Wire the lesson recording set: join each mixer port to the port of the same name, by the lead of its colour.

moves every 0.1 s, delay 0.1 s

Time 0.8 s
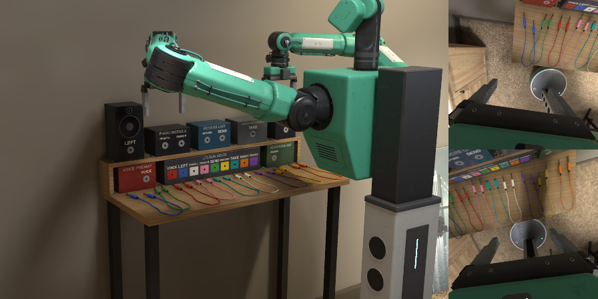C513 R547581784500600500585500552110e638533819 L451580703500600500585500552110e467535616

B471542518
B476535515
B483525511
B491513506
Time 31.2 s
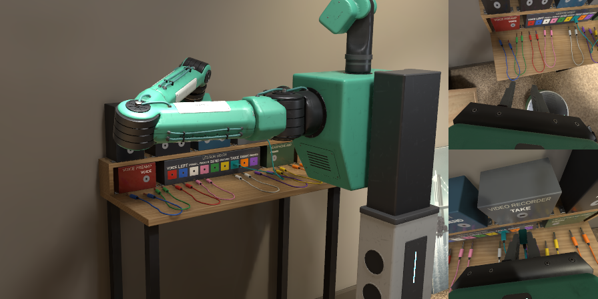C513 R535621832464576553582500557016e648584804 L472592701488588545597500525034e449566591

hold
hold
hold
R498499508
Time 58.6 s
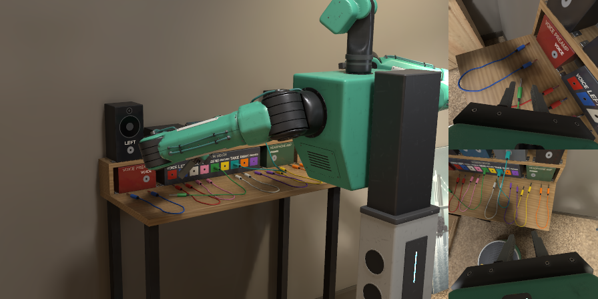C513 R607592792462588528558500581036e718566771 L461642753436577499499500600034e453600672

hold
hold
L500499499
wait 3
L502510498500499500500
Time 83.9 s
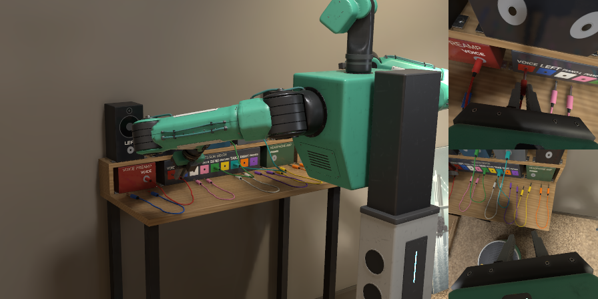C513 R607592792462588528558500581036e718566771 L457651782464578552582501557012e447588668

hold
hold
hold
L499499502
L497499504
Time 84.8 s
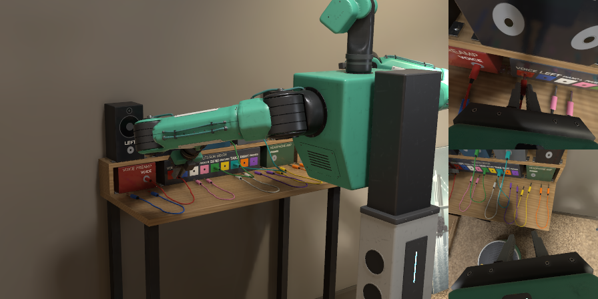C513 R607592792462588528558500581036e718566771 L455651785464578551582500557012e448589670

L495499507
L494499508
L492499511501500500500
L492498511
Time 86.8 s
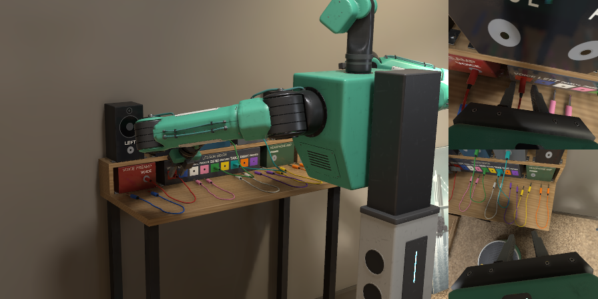C513 R607592793462588528558500581036e718566771 L454650786464578552582500557033e449588671

L524476490500502500500
L532480500500504501500
L537491513500505501500
L539499521501506500500e512502527
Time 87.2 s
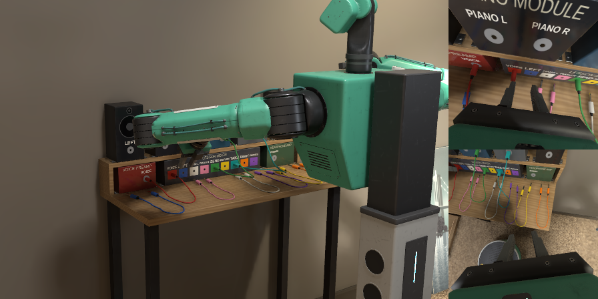C513 R607592792462588528558500581036e718566771 L466641785466577553585501553033e448584670

L538501522501506500500e514502529
L535500519501506500500e514503526
L529500515500505500500e512503521
L519500510500503500500e509502515
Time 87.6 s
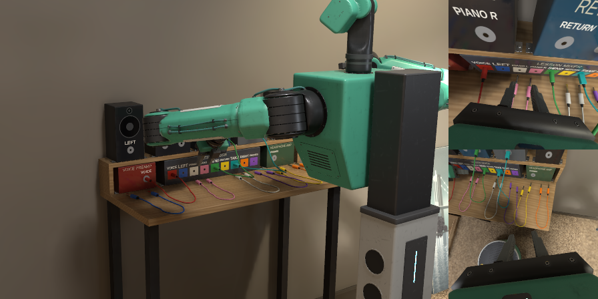C513 R607592793462588528558500581036e718566771 L482642794471577557589500546033e453586682

L508501504
hold
L499500498
hold
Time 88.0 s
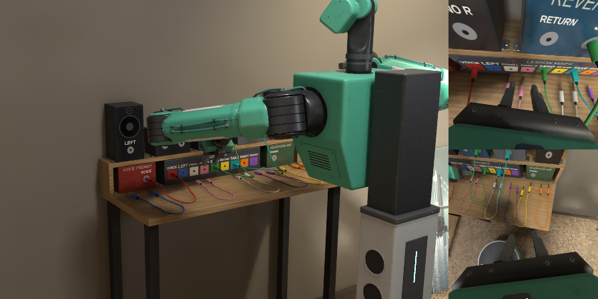C513 R607592792462588528558500581036e718566771 L485642797471577557590500544033e455586685

hold
L500510499
L500522500501501500500
L500529500
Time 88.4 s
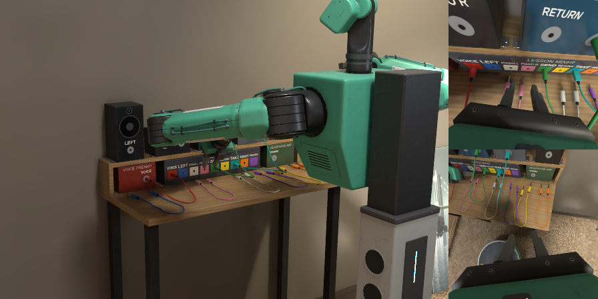C513 R607592792462588528558500581036e718566771 L486646797472577557590500544033e456587685

L501530499
L501525499e505512502
L500519499e504507503
L500510499
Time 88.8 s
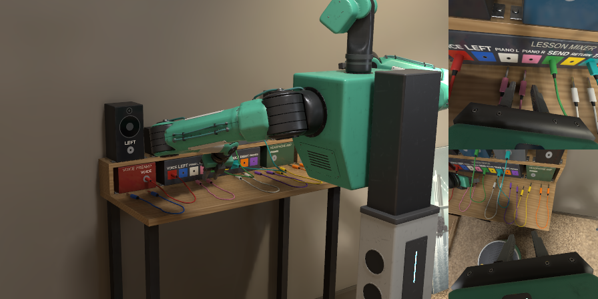C513 R607592792462588528558500581036e718566771 L486658797472577558590500543033e458594685

L500504499
hold
L500500498
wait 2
L500500498499500500467
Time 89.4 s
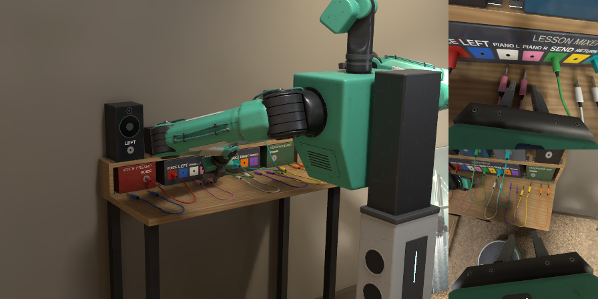C513 R607592792462588528558500581036e718566771 L486660797472576558590500543033e458595686

hold
hold
hold
hold
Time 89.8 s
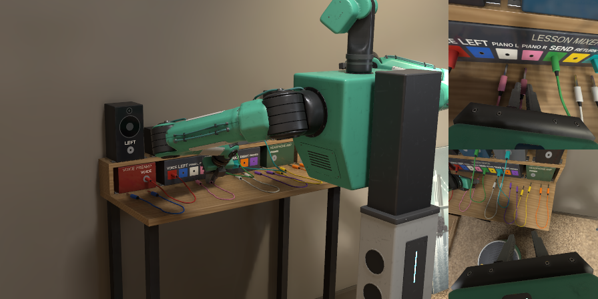C513 R607592792462588528558500581036e718566771 L486660797472577558590500543012e458595686

hold
L501495493
L506486483
L511473477
L513461475
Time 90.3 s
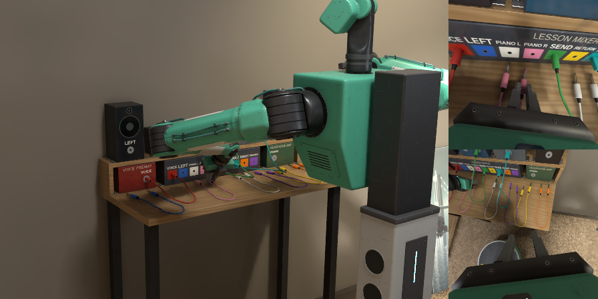C513 R606592793462588528558500581036e718566771 L487658794472577557590500543012e457594684

L516456477500499500500e491480494
L521457477500497500500e495480500
L525460477500495500500e498483504
L527462475500495500500e502486508
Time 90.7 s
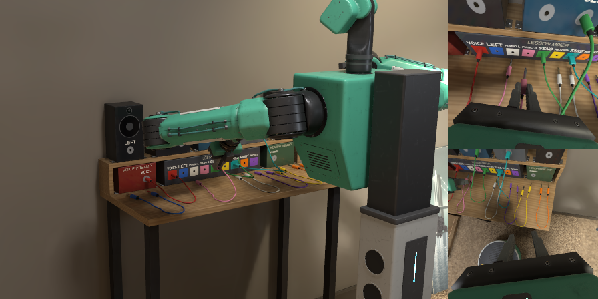C513 R607592792462588528558500581036e718566771 L495640783471577557589500545012e453587680

L529463474499495500500e503487510
L529463474500495500500e505485513
L526472479500495500500
L518486490499495500500
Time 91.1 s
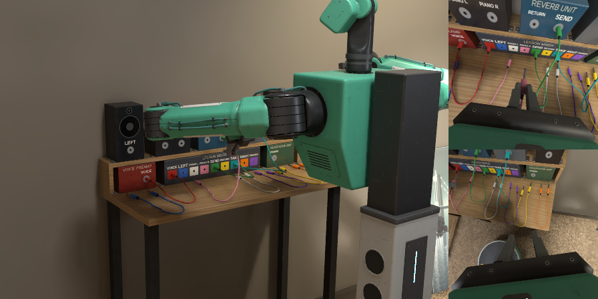C513 R607592792462588528558500581036e718566771 L507624773467577555586500552012e454580684

L506505503499496500500
L491525517500498500500
L483537524e504517501
L481540526e504517501
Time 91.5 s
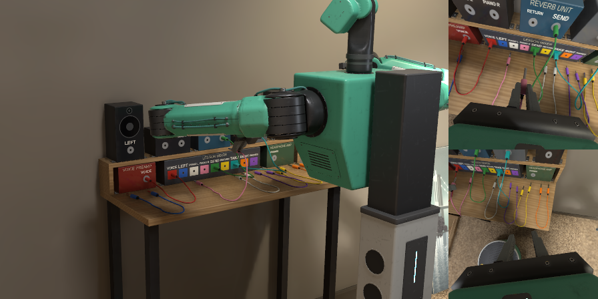C513 R607592793462588528558500581036e718566771 L510626774463577552582501557012e457582689

L482539525e506518503
L482539526e507518504
L483535523e508516505
L486529519e507513504
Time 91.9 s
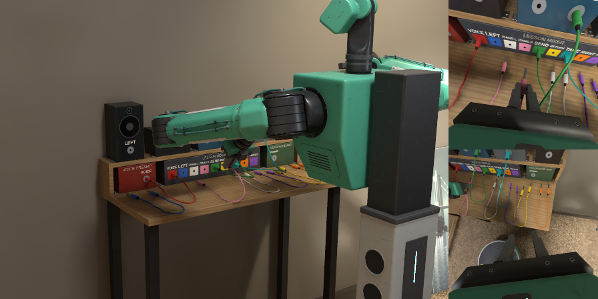C513 R607592792462588528558500581036e718566771 L501644786463577552582501557012e459590690

L490519512
L495508505
L499500501
hold
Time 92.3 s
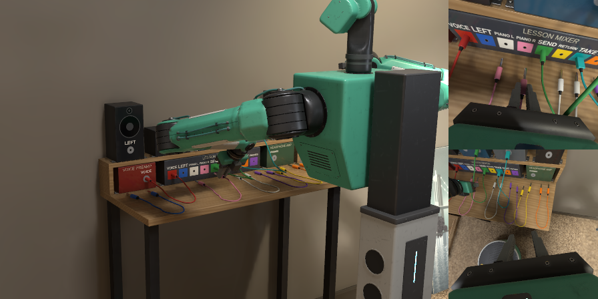C513 R607592793462588528558500581036e718566771 L497653792464577552583501556012e461594691

hold
hold
L490497507500500499500
L481495514
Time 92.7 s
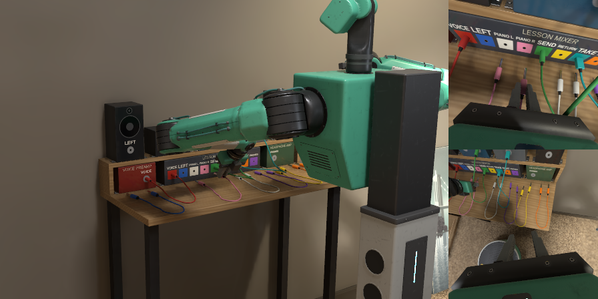C513 R607592792462588528558500581036e718566771 L497653793464577552583501556012e461594691

L480495516
L483496515e502495505
L489497512e503495506
L493498508
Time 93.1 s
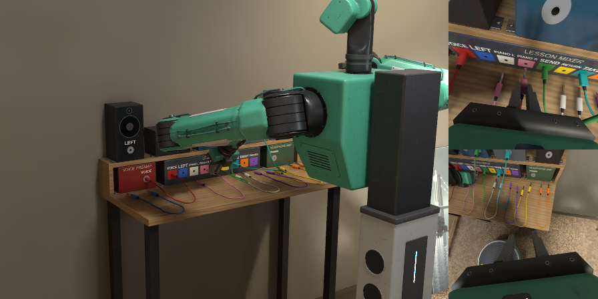C513 R607592792462588528558500581036e718566771 L488651800464577552583500556012e462592692

L495498505
L496499504
L497498503501501499500
hold
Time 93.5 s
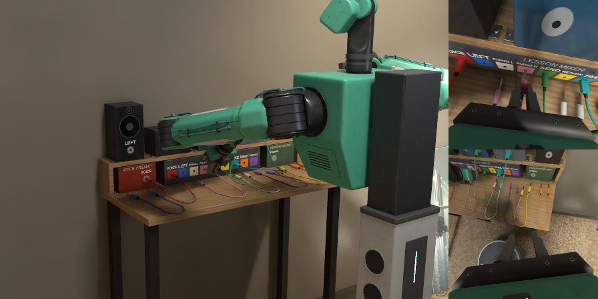C513 R607592792462588528558500581036e718566771 L486651803464578552583500556012e463591694

hold
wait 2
L499499501
L497499504
L496499505
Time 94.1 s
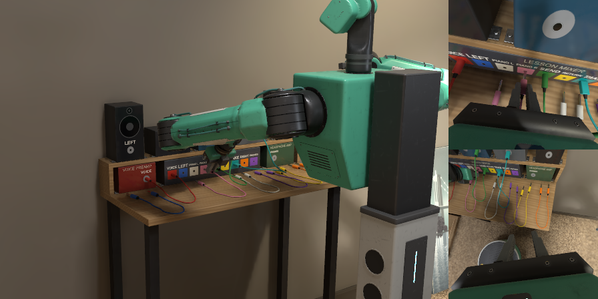C513 R607592792462588528558500581036e718566771 L486651803465578553583499556012e463591694

L495499506
L495499507
L495499507
L494499508
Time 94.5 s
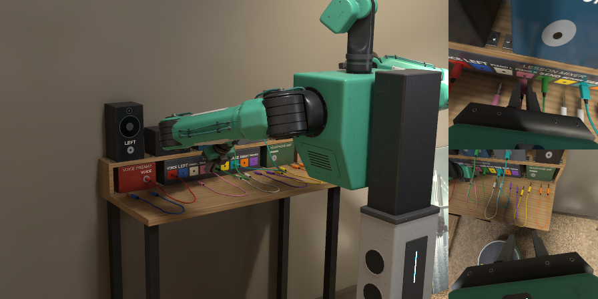C513 R607592792462588528558500581036e718566771 L485651805465578552583500556012e464591695

L492499511
L490499514
L492498512502500501500
L495498507
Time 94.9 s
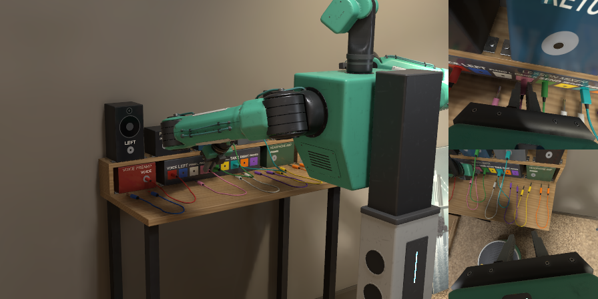C513 R607592792462588528558500581036e718566771 L483652808466579551583500556012e465592696

hold
hold
hold
hold
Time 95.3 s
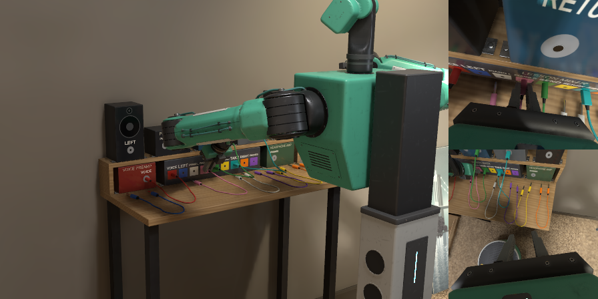C513 R607592792462588528558500581036e718566771 L483652808465579551583500556012e465592697

L498498503
L501498499
L501498498e498498499
hold
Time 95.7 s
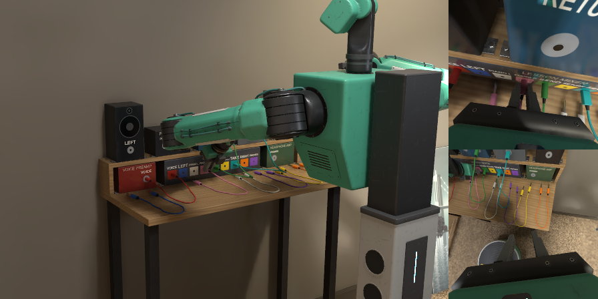C513 R606592793462588528558500581036e718566771 L483652808465578552583500556012e465592696

hold
hold
L501498499501501500522
hold
